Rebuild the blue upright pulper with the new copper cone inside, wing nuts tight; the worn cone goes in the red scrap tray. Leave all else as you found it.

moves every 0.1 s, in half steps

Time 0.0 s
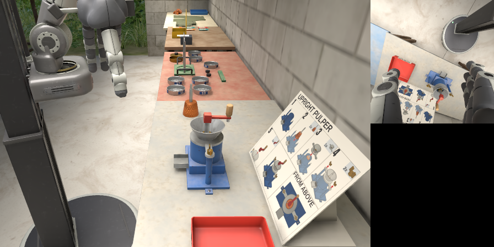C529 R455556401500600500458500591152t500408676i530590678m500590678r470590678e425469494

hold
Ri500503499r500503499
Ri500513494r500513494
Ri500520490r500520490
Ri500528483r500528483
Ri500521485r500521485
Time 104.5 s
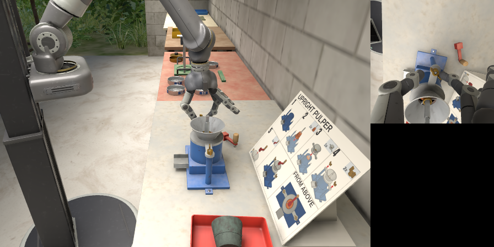C529 R513621475507600501598493521038t500469676i530625657m500530678r470623659e444482503

R466500458m500504500e489488478
R448500482e475478487
R449500512m500498499e471478503
R462500541m500494499e476484518
R490500555m500493499e487494527
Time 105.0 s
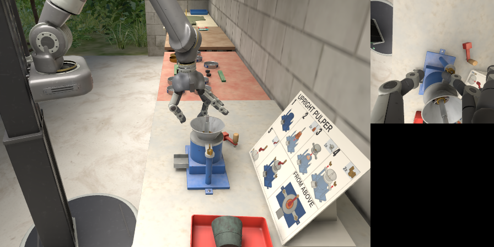C529 R502621476507600501598492520039t500469676i530625657m500531678r470623659e438477501

R519502555m500494500e505508528
R545502536e521518521
R556502506e532524509
R547502475m500504501e531524492
R525502452m500506501
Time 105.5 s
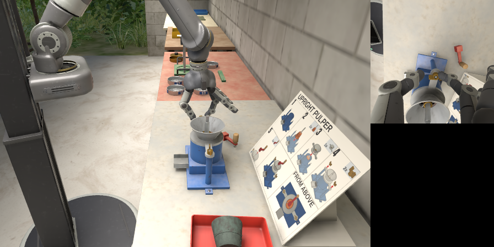C529 R512621480507600501598493520033t500469676i530625657m500525677r470623659e443481504

R496500447m500506501
R467500454m500504501
R450500480
R447500512
R462500539m500495499
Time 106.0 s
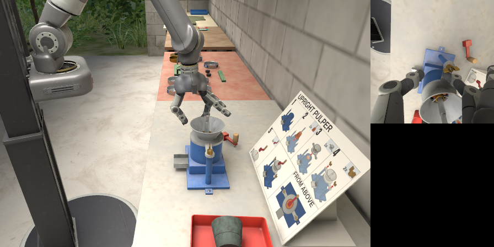C529 R503621473508600501598492520043t500469676i530625657m500535680r470623659e440478499

R486500557m500493498
R518500557m500495499
R545502538
R555504508
R549502474m500505501
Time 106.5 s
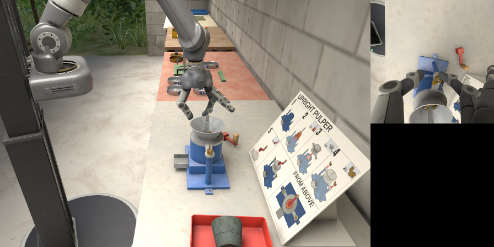C529 R511621481507600501598493520034t500469676i530625657m500526677r470623659e441480505

R526500454m500505501
R496500447m500505501
R476500455m500503501
R463500476
R463498497
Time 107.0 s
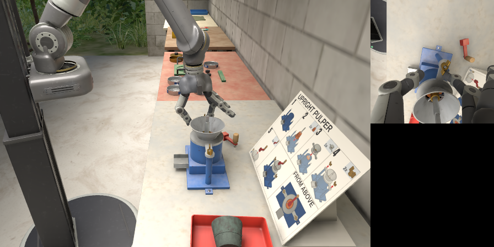C529 R507621471507600502598493521044t500469676i530625657m500536680r470623659e442480499

R473500506500500500500m500495499
R483494507m500493498
R495480504m500489497
R499476503501496502500t500508500m500495498
R502484506501492502500t500502500m500493498
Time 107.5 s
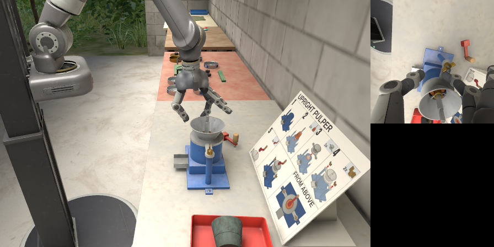C529 R505618472507600502597493522040t500472676i530625657m500535678r470623659e438477499

R506496506499480503500t500505499i500497503m500490498r500499500
R512498511497464503500i500494505m500489497r500498502
R516496518494446506500t500504498i500494505m500489497r500498502e511508507
R520494525492432509500t500506498m500489497r500499500e513510508
R525492532492424507500t500507499i500495504m500490498r500499501e510508505
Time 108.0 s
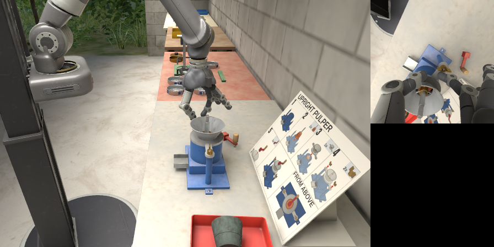C529 R510617474502600498578500562021t500477674i530619662m500521675r470618662e441479499

R521490535492422507500t500507499i500494504m500492498r500498501
R521490521490428503500t500507499i500495504m500493498r500495504
R520496511492442502500t500498502i500509492m500504503r500505495
R514498506494460500500t500498503i500511491m500503504
R508498506497476499500m500502503
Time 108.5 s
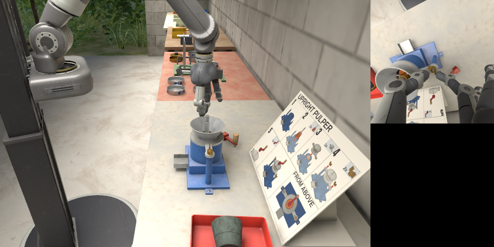C529 R514616479502600491534507594016t500480675i530623659m500519678r470618663e442480500

R503498503t500505498i500501499m500491497r500506495
R502500499500498500500t500501500i500501499m500499500r500506494
Rm500501501r500503497
Rt500498501r500505496
Rr500503497
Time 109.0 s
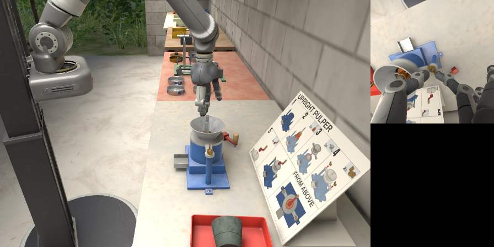C529 R515616479503600491532507595013t500481675i530624657m500517678r470620661e442480500

hold
R500498500500498500500r500505496
Rr500505496
R500500500
Rr500504496
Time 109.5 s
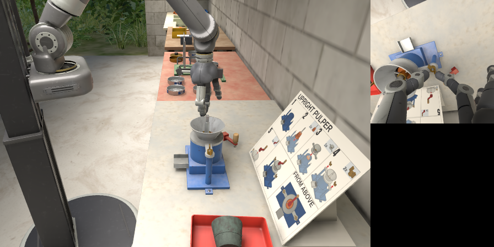C529 R515615479503600491531507595013t500481675i530624657m500517678r470623659e442480500

Rr500502498
hold
hold
R501506502500502500500
R501514502498502501500
R501522502492486502500
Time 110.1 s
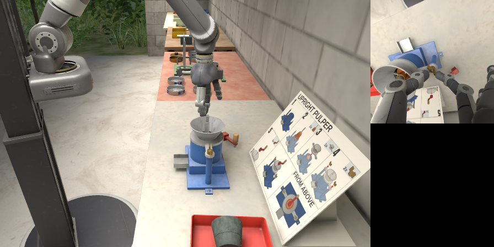C529 R515617479503600491532508594013t500481675i530624657m500517678r470624657e443481500

R500524500489472504500
R500518500496488501500
R500510500508516498500
R499504496522548495500
R498502494532570494500
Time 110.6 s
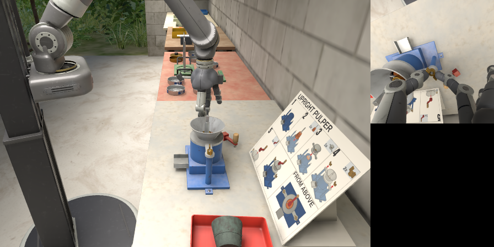C529 R515621478503600494537505593014t500480676i530624657m500517678r470624657e445482498

R497500497525580494500
R498500501513582496500
R499502503506582498500e499502532
R499502503502584499500m500497499
R499502504500584500500t500501501
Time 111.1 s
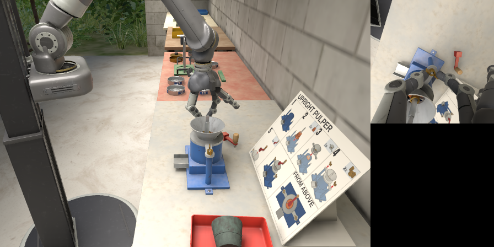C529 R515621478506600503591493541018t500479676i530624657m500520679r470624657e445483501

R499502504499582498500m500496499
R499502504499568498500t500502500m500495498
R501502504499550498500m500494498
R501502504500532500500t500503500
R501502504500520500500m500493498
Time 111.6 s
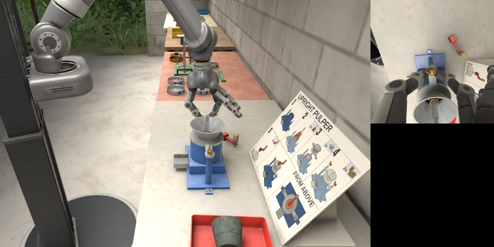C529 R515621478507600499599493490019t500479676i530624657m500521679r470624657e445484508

R501502504499516498500m500492497
R501502504499514498500m500491497
R503502503500514500500t500504499
R500500500500500500500m500490496
Rm500489496
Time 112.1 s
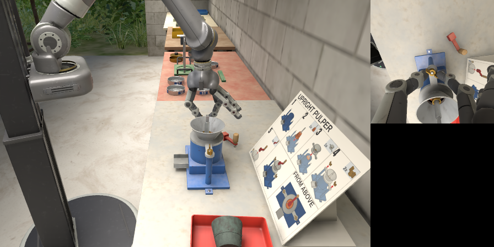C529 R515621478506600499599494487018t500479677i530624657m500521679r470624657e445484509

hold
Rt500504498m500489495
Rm500488495
R501500502500502500500t500502498m500490495
R501498502499482498500
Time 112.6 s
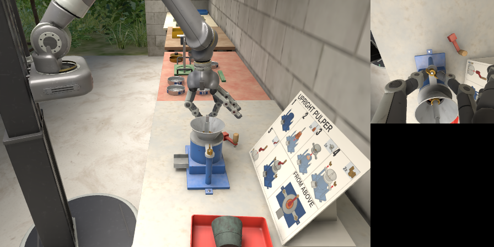C529 R515621478506600499599494490018t500479676i530624657m500520678r470624657e445484509

R501496504499464498500t500502499
R501488504499472498500
R501476502t500498499m500497497
R506466505500496500500t500488499m500510499
R514464510500494500500t500486500m500516502
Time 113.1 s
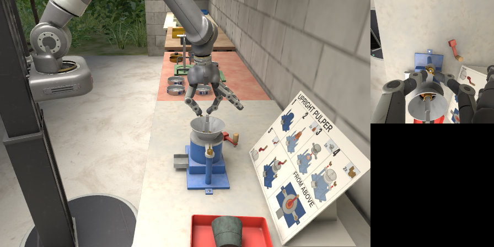C529 R516615479507600500599493509022t500474675i530624657m500519675r470624657e442481506

R533480525501484502500t500489501m500515504
R551502543501474502500t500495501m500509503
R569530554499466503500
R578550564498460501500m500502500
R573570559500462500500
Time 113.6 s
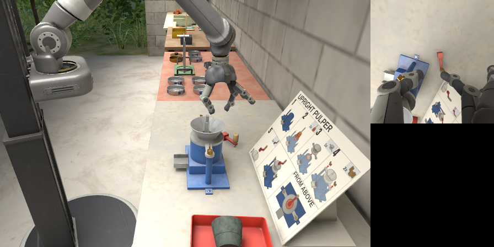C529 R533621493505600501593495537041t500466676i530624657m500531678r470624657e451490508

R559584549500468500500m500501500
R539578530500480500500
R519562515501490497500
R506536505
R500516500
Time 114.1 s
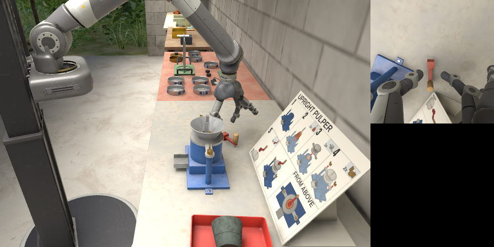C529 R540638499505600502587495550042t500466676i530624657m500531678r470624657e462504509

hold
R499502498
R499502498
hold
hold
hold
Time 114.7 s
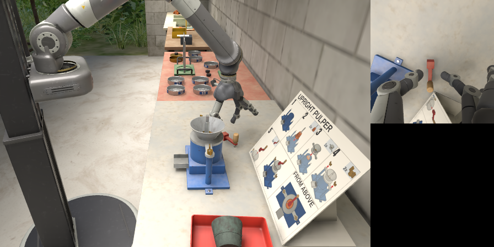C529 R540638498505600502587494549042t500466676i530624657m500531678r470624657e463505509

R498506501
R498516501500498500500
R496536501e513522507
R496550501t500504500m500496500
R498556501t500505500
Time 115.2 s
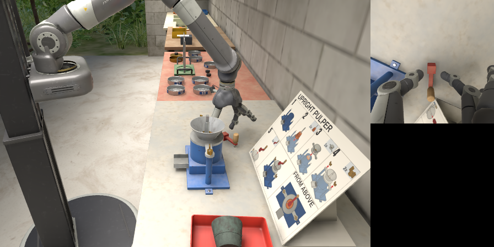C529 R539647499505600502586495550039t500468676i530624657m500530678r470624657e465509510

R500554500500498500500t500505500m500495500
R499540498t500505500m500496500
R500522500500500500500t500505500m500496500
R499508503t500505500m500496500
Rt500505500m500496500
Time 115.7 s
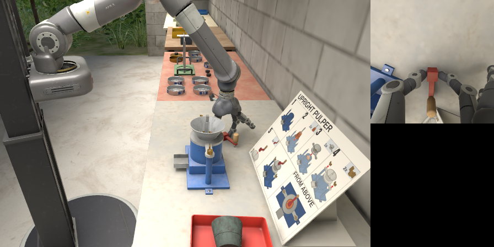C529 R539655499504600502586495550025t500475676i530624657m500523678r470624657e468515509

R500500500t500505500m500496500
Rt500505500m500496500
Rt500503499m500495498
Rt500511496i500496504m500481493r500495504
R500498500t500519491i500493506m500469485r500493506
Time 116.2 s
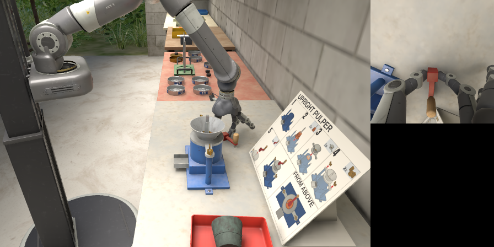C529 R539655498504600502586495551019t500478676i530623659m500520677r470622659e468515509

R500488500t500522490i500493506m500466484r500493506
R500474500t500523490i500492506m500466484r500492506
R496446495500496500500i500492506r500492506
R491418484500490500500i500492506r500492506
R482400464500478500500i500492505m500466483r500492505
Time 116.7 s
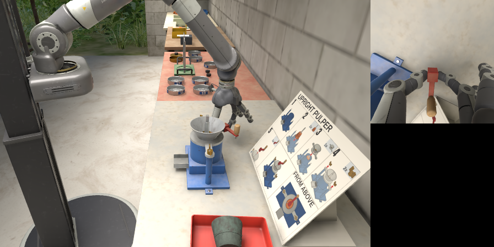C529 R538640496505600503583495556018t500479675i530611668m500520677r470611668e464507508

R472394444500464500500i500492505r500492505
R464394425501452502500i500492505r500493504
R458394411499444503500i500492505r500493504
R456394405499440503500
R454396405501438502500r500495502e441444445
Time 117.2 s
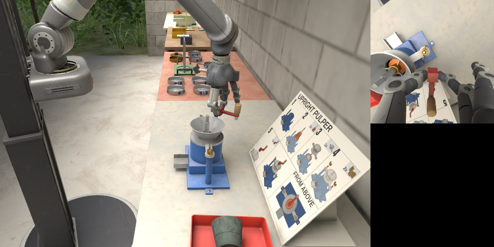C529 R527611474503600504546495589018t500479675i530600675m500520677r470600674e449486492

R454408407501440502500
R458424411499442503500r500497501
R463456421499450503500r500497501
R470488438501460502500
R482506464501476502500
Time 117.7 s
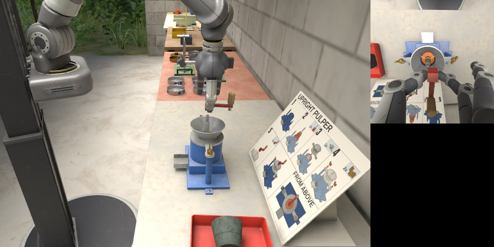C529 R517598454500600506501494600018t500479675i530599675m500520677r470595676e438478480

R492506481498488501500
hold
R499500498
hold
hold
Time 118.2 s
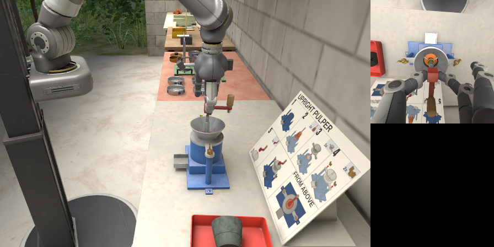C529 R516599452500600505498495600018t500479675i530599675m500520677r470595676e438478479

hold
hold
R498502501500500494500
R496506499500500487500
R496508499
R498510501
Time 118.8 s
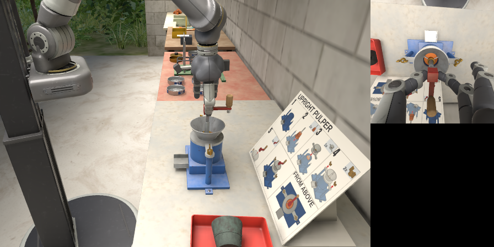C529 R516601452505600505497495600018t500479675i530599675m500520677r470595676e436477479

R500512500
R500512500
R499510498
R500510500
R502500499
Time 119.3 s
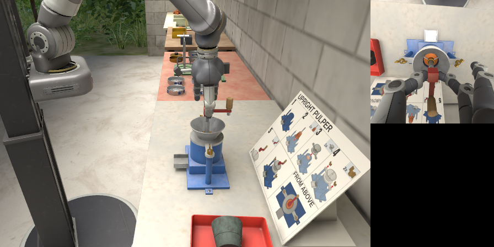C529 R516603452505600505497496600017t500479675i530599675m500520677r470595676e437477478

R500500500
hold
hold
hold
hold
R498498501
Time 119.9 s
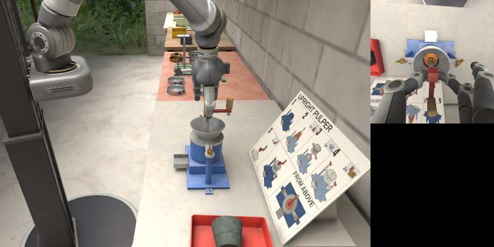C529 R516603452505600505497496600018t500479675i530599675m500520677r470595676e437478478

R498494501
R500490500
R500488500
R500488500
R500492500
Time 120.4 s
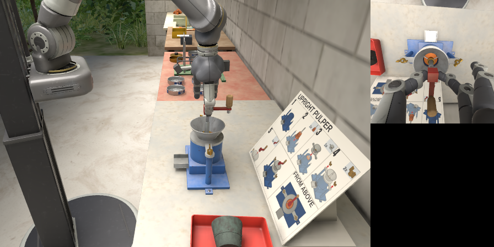C529 R516600452505600505497495600018t500479675i530599675m500520677r470595676e436477479

hold
hold
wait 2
R500502500501500497500
R499506498
R499506496501500497500
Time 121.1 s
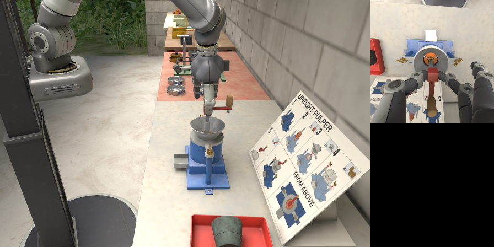C529 R516601452506600505497495600018t500479675i530599675m500520677r470595676e435477478

R499508498
R500510500
R499510503
R498510501
R500510500
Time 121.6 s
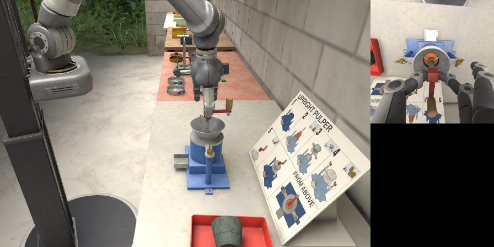C529 R516603452507600506497495600018t500479675i530599675m500520677r470595676e436477477

R500510500
R500508500
R498508501
R498510501
R498510501
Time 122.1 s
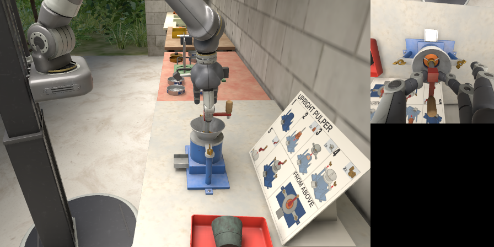C529 R516606452507600506497494600018t500479675i530599675m500520677r470595676e438478477

R498510501
R498508501
hold
R500500500
hold
hold
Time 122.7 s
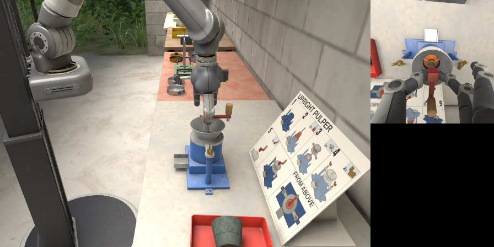C529 R516608452507600506497494600018t500479675i530599675m500520677r470595676e438479477

hold
Rt500511496m500482493
R498498501t500501500m500499500
Rt500499500m500501500
R500496500t500498500m500502500
R500490500t500497499m500503499
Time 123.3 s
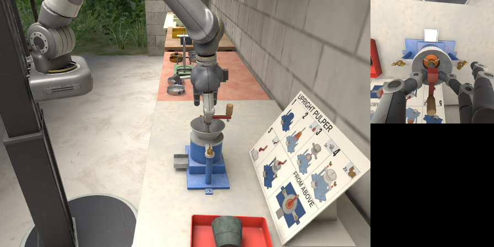C529 R516607452507600506497494600022t500477676i530599675m500522678r470595676e438479477

R498478501t500501499m500499499
R494452500t500492500i500507496m500507500r500508496
R485428500501500502500t500483501i500514491m500516501r500519490
R464414499499500503500t500475501i500515491m500524501r500520488
R441412499497500505500t500472500i500514490m500527500r500517488
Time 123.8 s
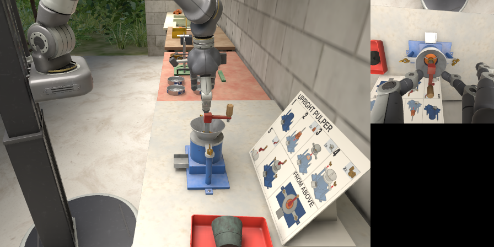C529 R512593452506600505497495600051t500462676i530611668m500537678r470611668e429472479

R422426499495500506500t500471500i500513490m500528500r500512491
R411448498494500506500t500473500i500510492m500528500r500509493
R420474498496500508500t500474500m500526500
R437492499498500507500
R460500500497500505500t500487499i500501499r500502498
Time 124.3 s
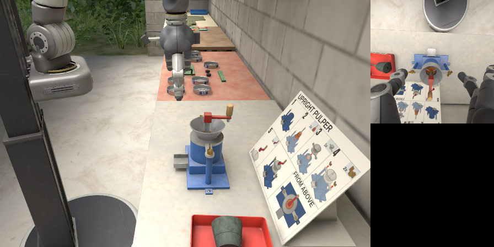C529 R491580451502600501497499600130t500424677i530624658m500578679r470622659e410464484

R479500500
hold
Ri500502498
hold
Rr500503497
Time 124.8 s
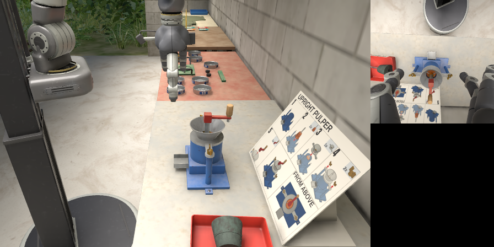C529 R488580451501600501497500600139t500418676i530623659m500580679r470623659e408463485

hold
hold
hold
hold
hold
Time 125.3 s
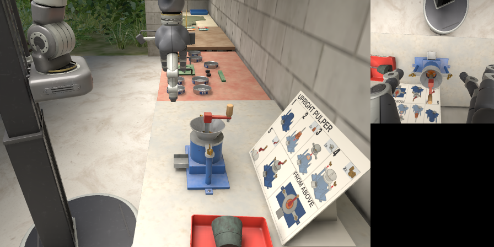C529 R488580451501600501497500600139t500417676i530623659m500580679r470622659e408463485

hold
hold
hold
hold
hold
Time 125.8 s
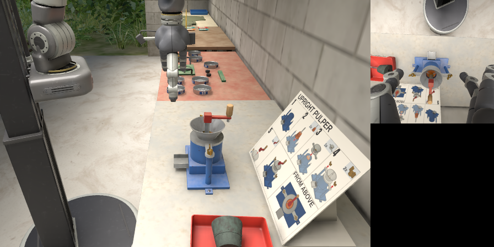C529 R488580451501600501497500600139t500417676i530623659m500580679r470622659e409463485

done
